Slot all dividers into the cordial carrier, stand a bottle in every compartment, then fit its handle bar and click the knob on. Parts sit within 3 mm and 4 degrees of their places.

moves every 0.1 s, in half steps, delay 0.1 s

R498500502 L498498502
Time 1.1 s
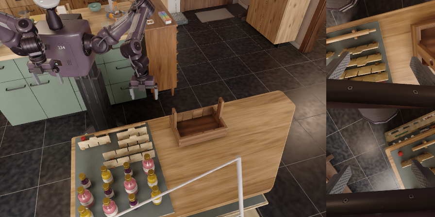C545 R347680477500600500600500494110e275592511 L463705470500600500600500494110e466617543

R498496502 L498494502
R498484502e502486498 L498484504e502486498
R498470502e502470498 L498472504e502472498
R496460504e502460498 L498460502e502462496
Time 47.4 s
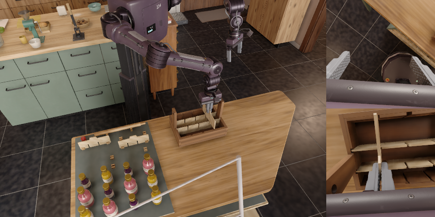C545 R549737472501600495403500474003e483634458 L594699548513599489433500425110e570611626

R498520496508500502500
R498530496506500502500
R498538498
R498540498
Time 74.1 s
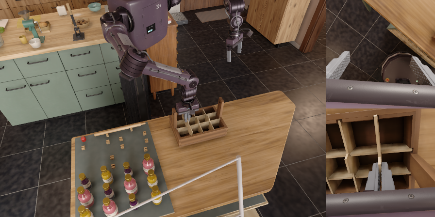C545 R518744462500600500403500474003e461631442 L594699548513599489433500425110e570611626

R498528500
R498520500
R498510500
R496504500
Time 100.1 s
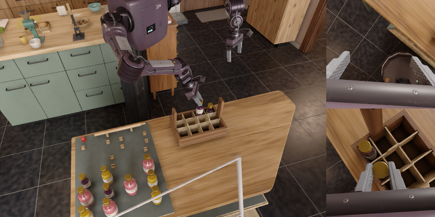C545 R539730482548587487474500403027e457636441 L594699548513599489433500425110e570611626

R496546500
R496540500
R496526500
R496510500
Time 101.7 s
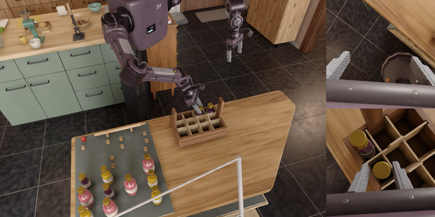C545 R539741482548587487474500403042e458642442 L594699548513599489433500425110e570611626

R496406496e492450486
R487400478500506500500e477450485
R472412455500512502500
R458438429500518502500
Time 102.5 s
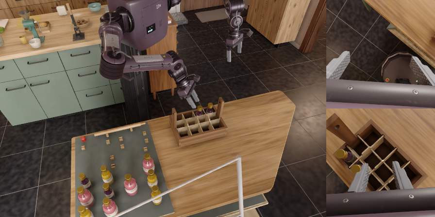C545 R528714462545587479457500410042e438627435 L594699548513599489433500425110e570611625

R427512412500528500500
R425510417500526500500
R421510419498526500500
R417510421498528500500
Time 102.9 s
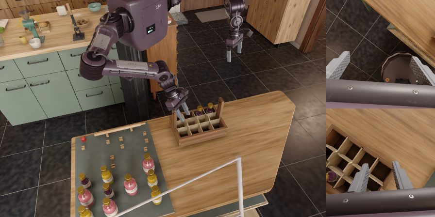C545 R513717442540587470440500420042e419627435 L594699548513599489433500425110e570611626

R415512423500528500500
R413512425500526500500
R413510427500526500500
R411510427500528500500
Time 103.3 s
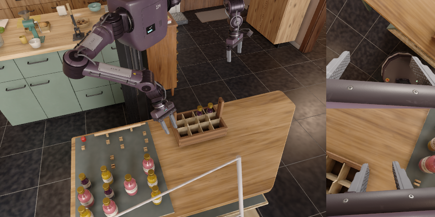C545 R494720424533587462424500434042e402627440 L594699548513599489433500425110e570611625

R411510429498528500500
R411510429498526500500
R412510431500526500500
R412510431500526500500
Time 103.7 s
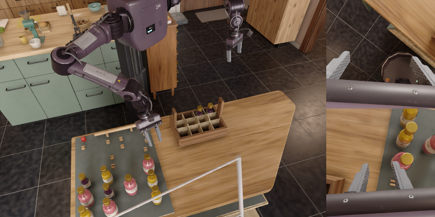C545 R473722406523587456411500454042e388627448 L594699548513599489433500425110e570611625

R412510431500526500500
R410510431500528500500
R412510431498528500500
R412510431498526500500
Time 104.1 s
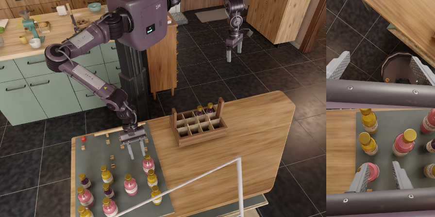C545 R456725392515587452404500470042e384626451 L594699548513599489433500425110e570611625

R412510431500526500500
R412508433500528500500
R412508433500528502500
R422508441498524500500
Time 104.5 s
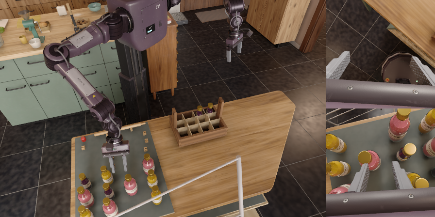C545 R434728374503587450400500493042e383626451 L594699548513599489433500425110e570611625

R440506456498518500500
R461502473500512500500
R484498491
hold
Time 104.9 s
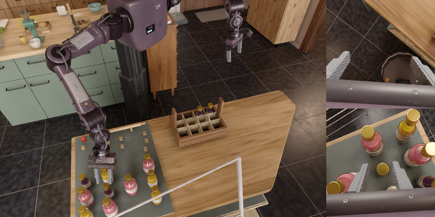C545 R423729365498587450400500505042e385627450 L594699548513599489433500425110e570611625

hold
hold
hold
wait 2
R502498504
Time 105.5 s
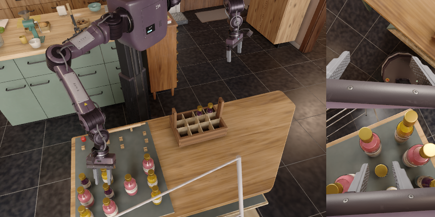C545 R422729365497587450400500506042e385627450 L594699548513599489433500425110e570611625

hold
hold
hold
R500522504
R500546506
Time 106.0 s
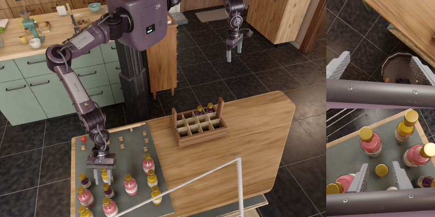C545 R423729365497587450400500505042e385627450 L594699548513599489433500425110e570611625

R500552504
R500544502
R498524504
R498504504
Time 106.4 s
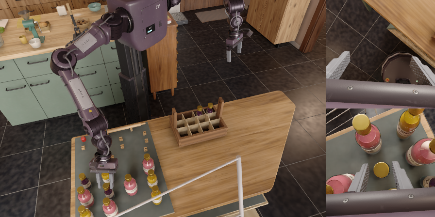C545 R423740366497587450400500505042e390630446 L594699548513599489433500425110e570611625

hold
hold
R500498502500500502460
R500498502500500502460
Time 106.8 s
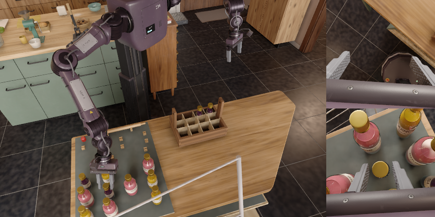C545 R423741366497587450400500506042e390630446 L594699548513599489433500425110e570611625

R502498502498500500460
R500498502498500500464
hold
hold
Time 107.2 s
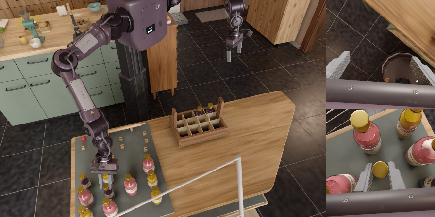C545 R423741366497586450400499506027e390630446 L594699548513599489433500425110e570611625

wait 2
R498494502
R498470502
R500442502
R500416504
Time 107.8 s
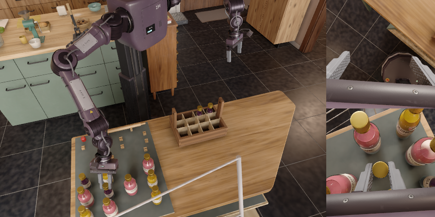C545 R423739366497586450400499505027e389629447 L594699548513599489433500425110e570611625

R502398504500500498500
R504390506
R510394512500496500500
R533408525500490500500
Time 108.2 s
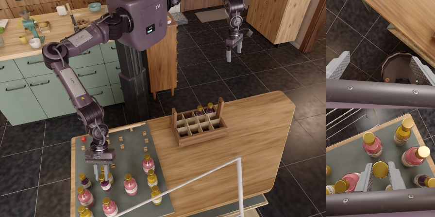C545 R424716366498586450400500505027e379624455 L594699548513599489433500425110e570611625

R557426540500484500500
R576450555500478500500
R584472563500474500500
R588490565500474500500
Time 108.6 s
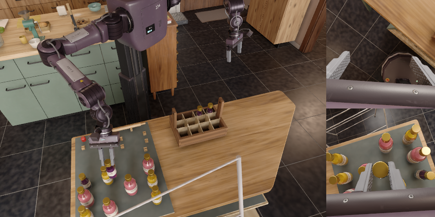C545 R434703374503586450400500494027e377623457 L594699548513599489433500425110e570611625

R590502567500474500500
R588504567500474500500
R588506567500474500500
R586506567500474500500
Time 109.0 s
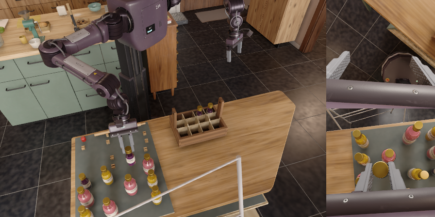C545 R456703390514586452404499472027e381624453 L594699548513599489433500425110e570611625

R588506567500474498500
R586504567500474498500
R586504567500472500500
R586506567500472500500e555506464
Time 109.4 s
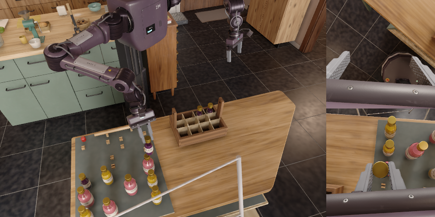C545 R473704403522586455410500455027e386625449 L594699548513599489433500425110e570611625

R586506567500474500500
R584502569500474500500
R581508575502474500500
R577506577500474500500
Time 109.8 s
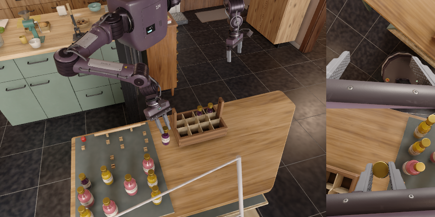C545 R492706417531587460422499438027e398627442 L594699548513599489433500425110e570611625

R573506582500472500500
R567506586500472498500
R561506590500474498500e565506484
R553504594500474500500
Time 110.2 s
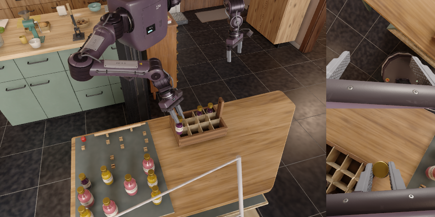C545 R510708437539586469438500422027e415630436 L594699548513599489433500425110e570611625

R545504598500474500500
R534506603500476500500
R526508605500476500500
R520516605502476500500e564514502
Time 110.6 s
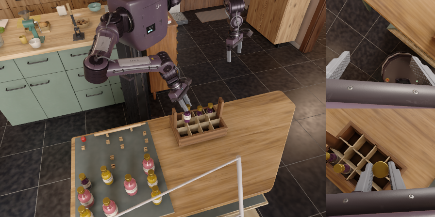C545 R520710459544587476454499411027e429632435 L594699548513599489433500425110e570611625

R515526598502480500500
R510532568500486500500
R503538538500492500500
R499530516
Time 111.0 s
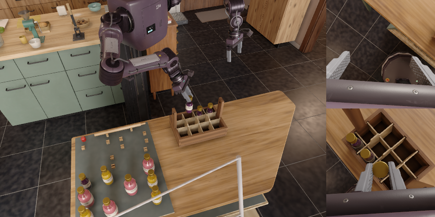C545 R523715476546587482466499406027e439636436 L594699548513599489433500425110e570611625

R496518502
R496506498
hold
hold
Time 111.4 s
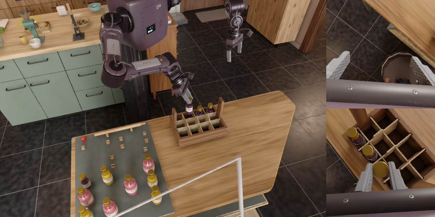C545 R523720478547587483467500406027e439639437 L594699548513599489433500425110e570611625

hold
hold
R498498500
R496498498
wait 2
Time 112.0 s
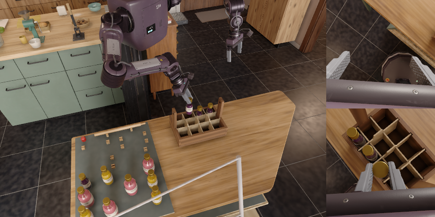C545 R523720478547587483467500406027e439639437 L594699548513599489433500425110e570611625

hold
R498510498
R496522498
R496530498
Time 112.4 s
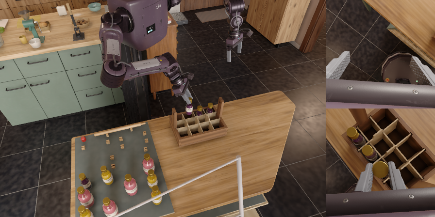C545 R523721478547587483467500406027e439639437 L594699548513599489433500425110e570611625

R496532498500498498500
R496536500
R496542500
R498544500
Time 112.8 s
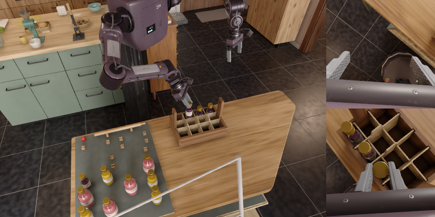C545 R523729477547587484468500405027e438642437 L594699548513599489433500425110e570611625

R496546500
R496542500e510512506
R496534502
R498518500
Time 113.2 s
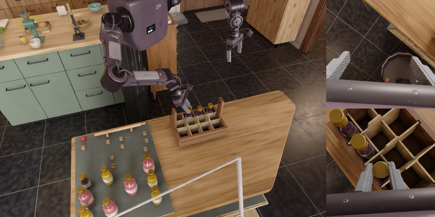C545 R523740477547586484468500405027e439646439 L594699548513599489433500425110e570611625

hold
R496512500
hold
R496512500502500504515
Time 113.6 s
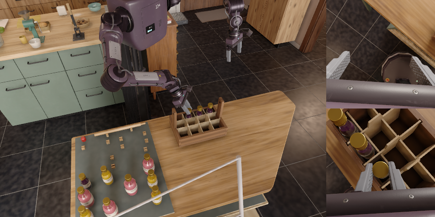C545 R523740477548586483467500405027e439646439 L594699548513599489433500425110e570611625

hold
hold
hold
hold
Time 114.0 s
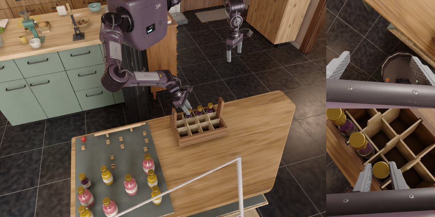C545 R523742477547587484467500405038e439646439 L594699548513599489433500425110e570611625

hold
R496492502
R496472502
R498446500
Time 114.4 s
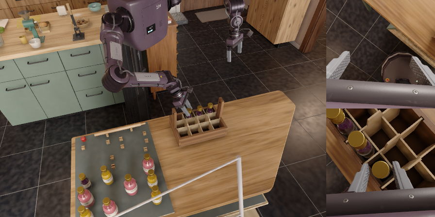C545 R523742477547587484468500405042e439647439 L594699548513599489433500425110e570611626

R498418496
R494404492500502500500
R485406471500508500500
R474422445500514502500
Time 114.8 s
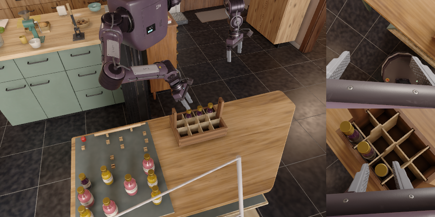C545 R522723476547587484466500406042e435638436 L594699548513599489433500425110e570611625

R463450421500520502500e450460494
R457478407500524502500
R451496402500526502500
R445506404502526502500
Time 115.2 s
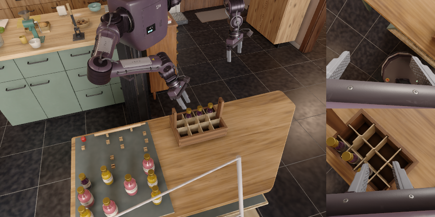C545 R516714461543587478454500411042e425633435 L594699548513599489433500425110e570611625

R437510410502528502500
R431510416500528502500
R423510423500528502500
R419510429502528502500
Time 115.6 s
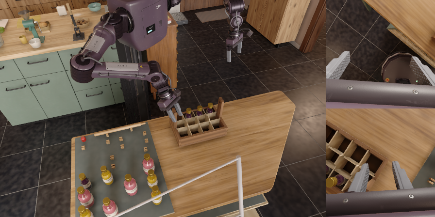C545 R501716438536588469435500424042e405631439 L594699548513599489433500425110e570611626

R414510433502528502500
R410510437500530502500
R406510441500530502500
R406510445502528502500
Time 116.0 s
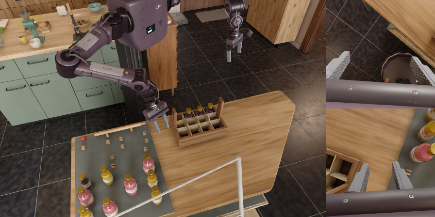C545 R485718425528589464421500438042e394629444 L594699548513599489433500425110e570611625

R404510451502528502500
R402510453502528502500
R402510453502528500500
R402510453502528500500
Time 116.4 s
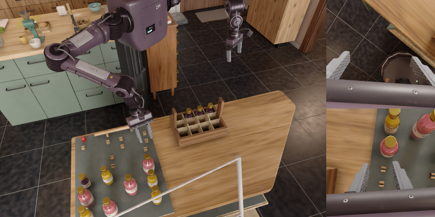C545 R464721413519590461410500457042e383625452 L594699548513599489433500425110e570611625

R400510453502528502500e471492531
R402510455502528502500e475498525
R402508455502528500500
R402510455502528500500
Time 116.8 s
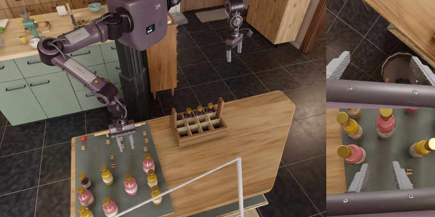C545 R440724401508591459402500480042e374623460 L594699548513599489433500425110e570611625

R402510455502528502500
R402510455502528502500
R402508455502528500500
R402508457502528500500e498504502
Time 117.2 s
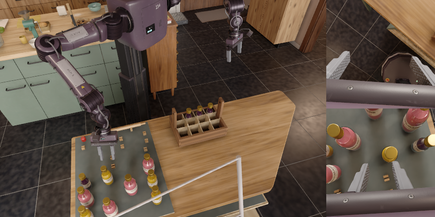C545 R418726390499592460400500501042e372621462 L594699548513599489433500425110e570611625

R402508457502528500500e502508496
R407508459502528500500e508506490
R425506467500522500500e510504488
R447504476500516500500
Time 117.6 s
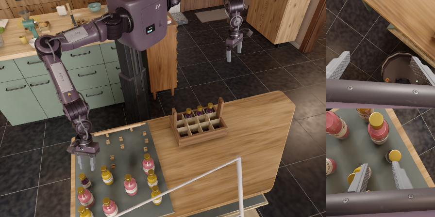C545 R399728382493593463402500520042e372622462 L594699548513599489433500425110e570611625

R472500491
hold
hold
hold
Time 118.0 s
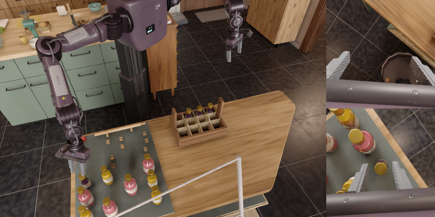C545 R392729378490593464404500527042e373623461 L594699548513599489433500425110e570611625

R500498502
hold
R500512502
R502536504
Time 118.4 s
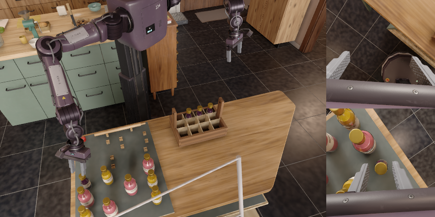C545 R392729378490593464404500527042e373623460 L594699548513599489433500425110e570611625

R502550506
R500552504
R500536502
R500514504
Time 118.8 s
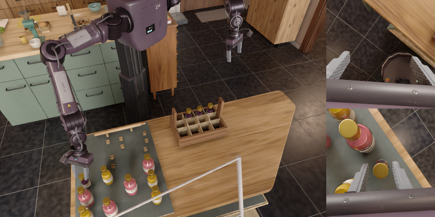C545 R393740378490593464404500527042e378625456 L594699548513599489433500425110e570611625

hold
hold
hold
hold
